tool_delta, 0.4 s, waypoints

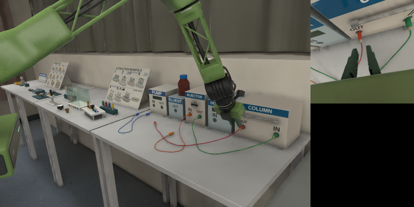R 323 407 951, 42 82 40, 68 0 -73, 23. Base. Camera 489, -2 28 96, 100 8 0

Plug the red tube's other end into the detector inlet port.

R446499451500500500500 B500500500
